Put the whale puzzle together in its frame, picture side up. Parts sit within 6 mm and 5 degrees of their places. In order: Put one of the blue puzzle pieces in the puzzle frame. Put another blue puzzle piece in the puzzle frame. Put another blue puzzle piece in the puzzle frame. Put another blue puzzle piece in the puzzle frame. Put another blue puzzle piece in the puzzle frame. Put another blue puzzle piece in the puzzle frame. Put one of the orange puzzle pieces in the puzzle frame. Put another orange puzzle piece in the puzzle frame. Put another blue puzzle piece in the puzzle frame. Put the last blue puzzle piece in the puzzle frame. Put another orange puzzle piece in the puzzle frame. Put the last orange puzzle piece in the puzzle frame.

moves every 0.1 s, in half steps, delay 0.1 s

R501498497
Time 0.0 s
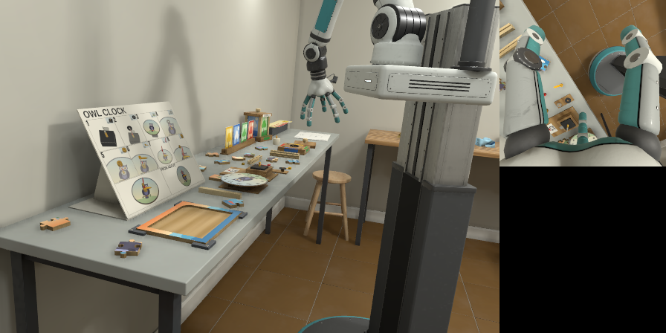C514 R576542653526595516482521404158t500410647i585472647m553573647r447573647l415472647e580396593

R501502497
R500512500e500514500
R500526500e500530500
R501540497e500540500
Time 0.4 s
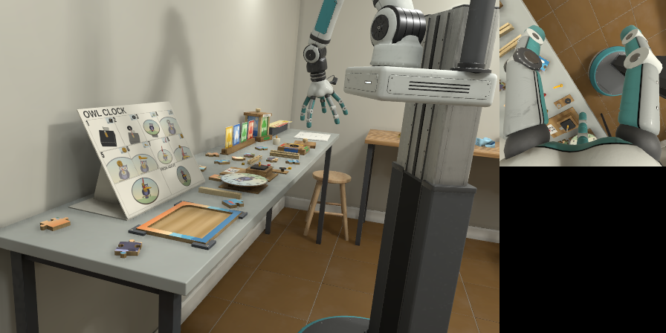C514 R576545653526595516482521404158t500410647i585472647m553573647r447573647l415472647e580399593

R501548497e498546505
R501552497e497548508
R500544500e499544503
R500538500e501540497
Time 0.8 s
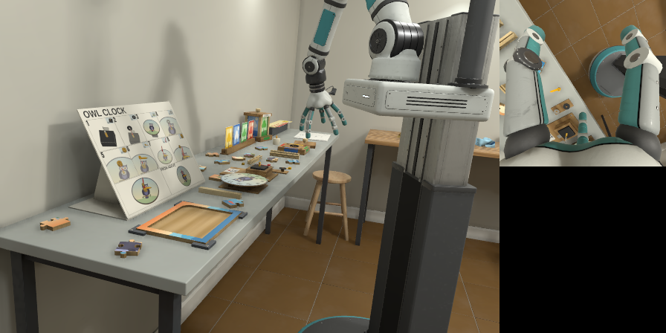C514 R576556653526595516482521404158t500410647i585472647m553573647r447573647l415472647e580409594

R501536497e501540497
R501538497e500540500
R500538500e500540500
R500540500e500542500
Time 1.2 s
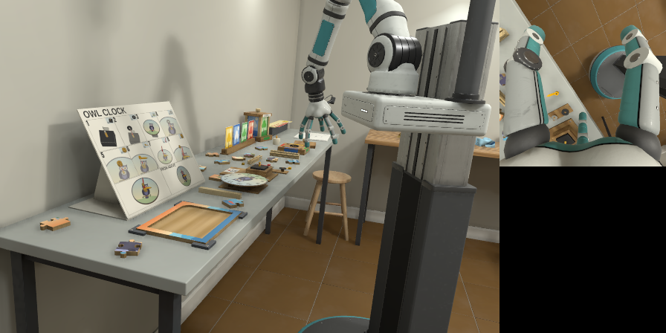C514 R576564653526595516482521404158t500410647i585472647m553573647r447573647l415472647e580418594

R501540497e501542497
R501542497e500544500
R501540497e500542500
R500532500e502536495
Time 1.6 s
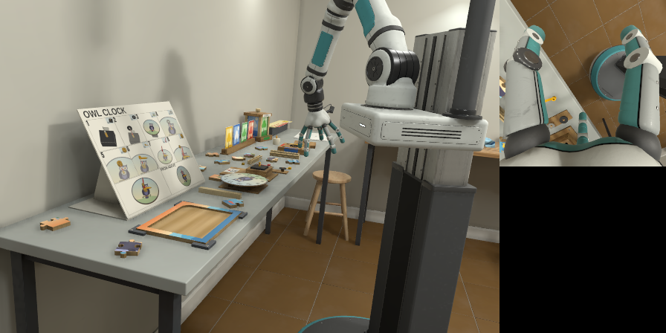C514 R576575653526595516482521404158t500410647i585472647m553573647r447573647l415472647e580427594

R500518500e504526489
Re502510495
hold
hold
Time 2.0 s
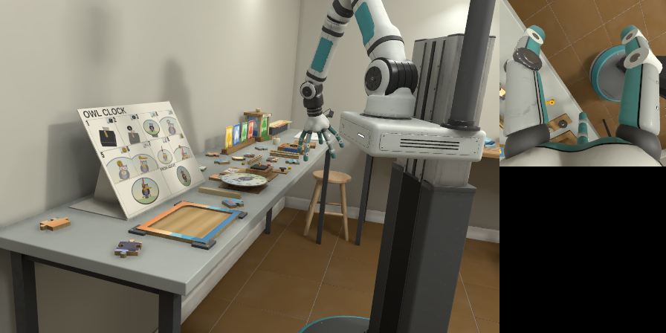C514 R576576653526595516482521404158t500410647i585472647m553573647r447573647l415472647e580430592

hold
R501500497
R497498497501504502500t500503500i497501500m498498500r502498500l503501500
R486494493503510503500t500506500i494502500m496495500r504495500l506502500
R474488490506520504500t500509500i492503500m495493500r505493500l508503500
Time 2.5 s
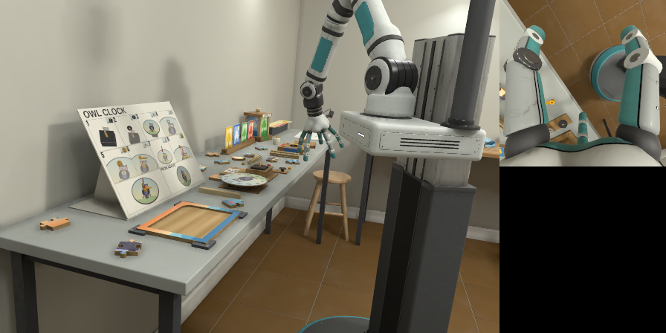C514 R574575653525595516479522405157t500413647i582473647m551570647r449570647l418473647e580430592

R460484485510530507500t500510500i491503500m494492500r506492500l509503500
R449480479513540509500t500509500i490503500m494491500r506491500l510503500
R442478474515546513500t500507500i490503500m494491500r506491500l510503500
R438478469515550513500t500505500i490503500m494491500r506491500l510503500
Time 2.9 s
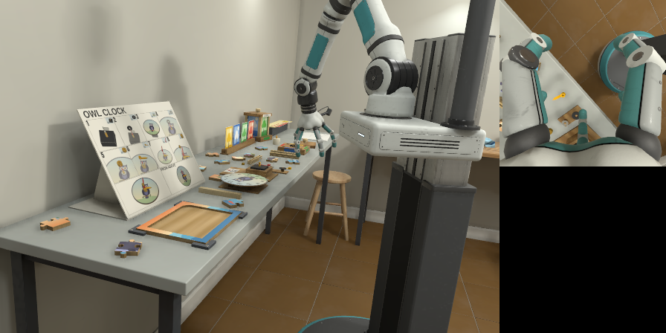C514 R566572650524595518456527414135t500424647i572476647m544561647r456561647l428476647e577428587

R437478467515552513500t500505500i490503500m494491500r506491500l510503500
R435478463514552516500t500506500i490503500m494491500r506491500l510503500
R438478460512552517500t500507500i490504500m493491500r507491500l510504500
R440478459512554517500t500508500i489504500m493491500r507491500l510504500
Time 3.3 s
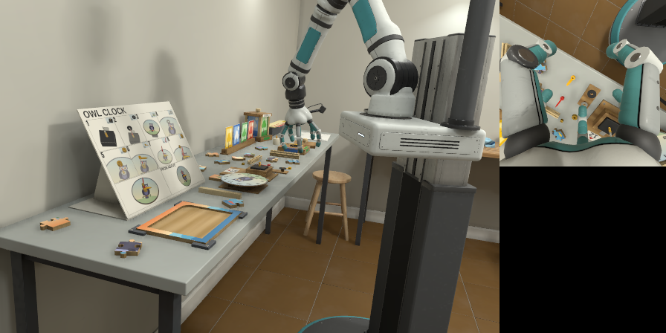C514 R550567641521596520421528445111t500432647i559481647m536549647r464549647l441481647e574425580

R441480456512554517500t500509500i489504500m493491500r507491500l511504500
R442480454509552516500t500509500i489503500m493491500r507491500l511503500
R445480450507552516500t500509500i489503500m493491500r507491500l511503500
R445480450508552518500t500508500i489504500m493490500r507490500l511503500
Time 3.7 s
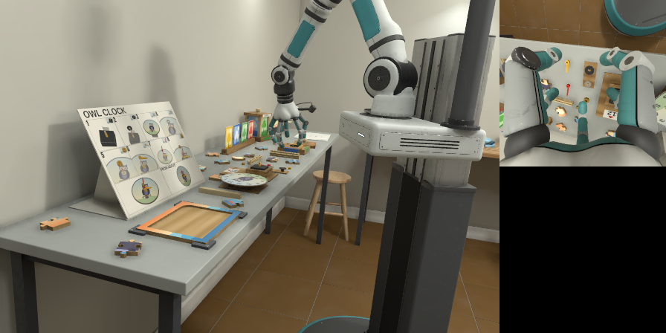C514 R538563633518596520405522478089t500441647i548484647m529540647r471540647l452484647e571423573

R448482447507554516500t500509500i489504500m496494500r504494500l511504500
R449484446507554516500t500510500i494502500m497495500r503495500l506502500
R450484443506554517500t500511500i496501500m498497500r502497500l505502500
R453484440504552518500t500511500
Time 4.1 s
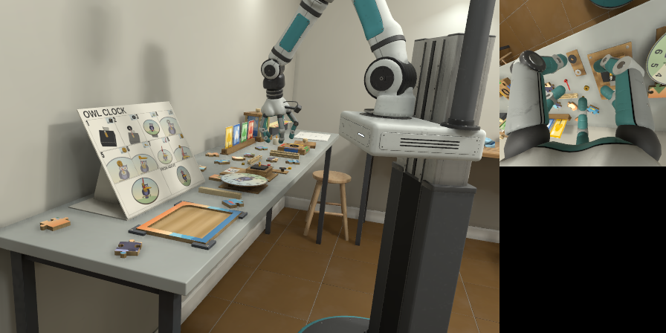C514 R526559621514597520402510519069t500453647i537488647m524532647r476532647l463488647e570422567

R455484439503554516500t500507498i489503497m493491497r507491497l511503497
R459486437503554516500t500502500i499500500m499499500r501499500l501500500
R460488435502554514500t500501500i500500499m499499500r501499500l500500499
R461490432500554515500t500501501i504499501m502503501r498503501l495499501
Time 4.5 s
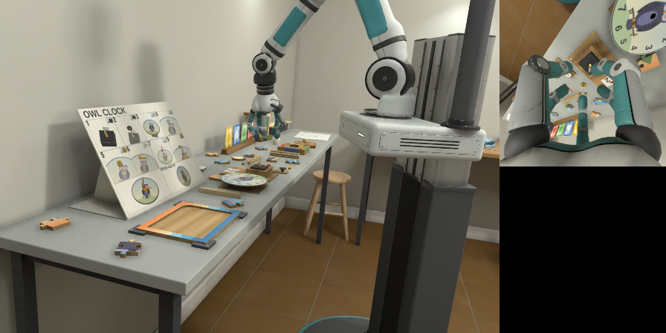C514 R515556606510598518420497560057t500461647i533489646m521528646r479528646l467489646e570420561

R462490431500554515500t500502500
R466490430499554513500
R468492429498554514500i501500500m501501500r499501500
R470494428498554514500
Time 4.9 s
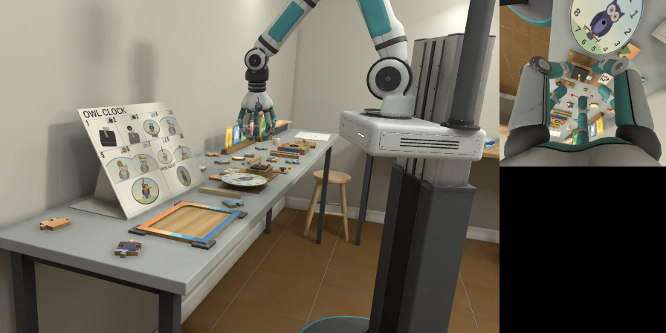C514 R507554590506599515451490587058t500462647i535489647m522530647r478530647l464489647e570420556

R473496426497556512500
R474498424496556511500
R476500423496554511500
R478502422494554511500
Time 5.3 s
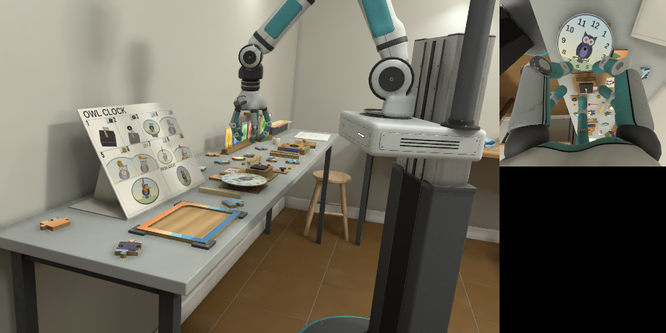C514 R501554576504599512486488598059t500462647i536489646m522530647r478530647l464489647e569419551

R480506421493556510500
R484510421493556508500
R484516421494556507500
R485522419494556505500
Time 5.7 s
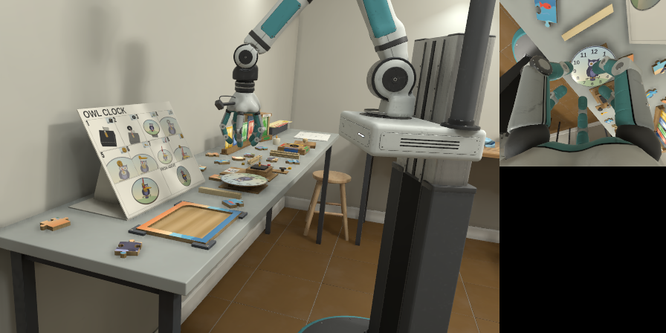C514 R497556558501600507528492596059t500463647i536489646m522530647r478530647l464489647e566420547

R485532417494556505500
R486544421494554505500
R489560426493550503500
R488572435493544503500
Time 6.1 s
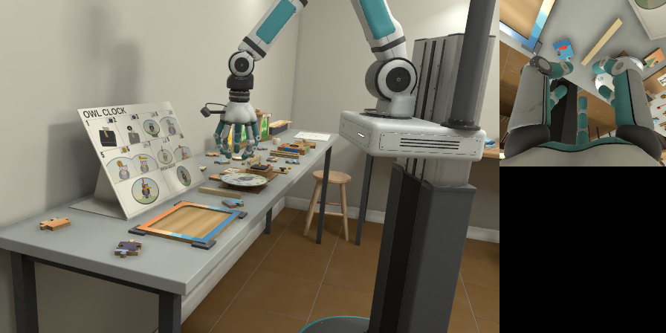C514 R493565540500600504564497577059t500463647i536489646m522530647r478530647l464489647e557425541

R491580451495534502500
R494580468496522502500
R497572484498514501500
R500558491
